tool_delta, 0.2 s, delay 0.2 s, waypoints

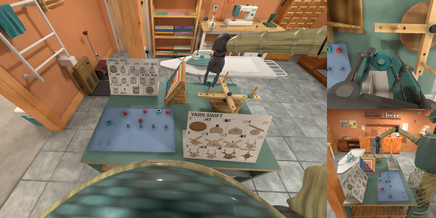R 292 489 633, 0 100 -1, 94 0 -33, 39. Base. Head 3 50. Camera 1564, 0 77 64, 100 0 0

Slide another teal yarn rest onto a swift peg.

R578521509500501498493 B500500500 E503498
